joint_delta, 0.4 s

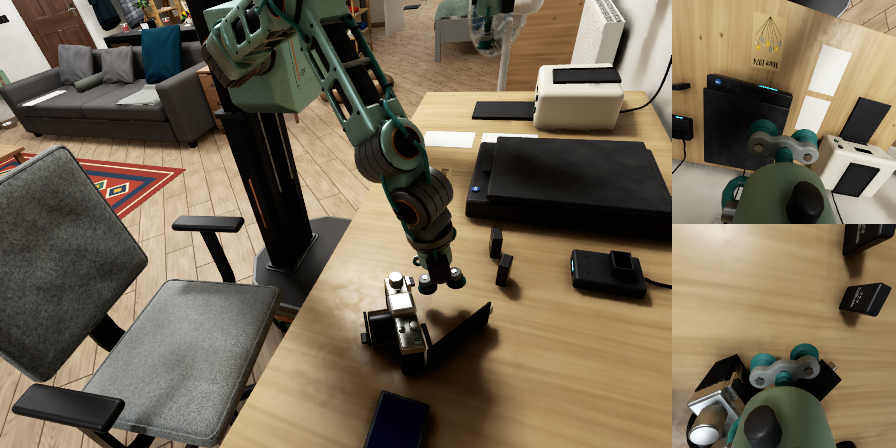R joints 119 26 -18 80 -15 -29 46, 583 -509 47, 16 8 -98, 91 37 18, 40. L joints 139 -14 33 72 27 -63 9, 582 -15 300, 0 0 -100, 0 100 0, 40. Torso joints 609. Camera 650 -949 537, -39 69 -61, 91 38 -15

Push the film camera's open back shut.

R477520497513491542478500 L501500500501500500500500
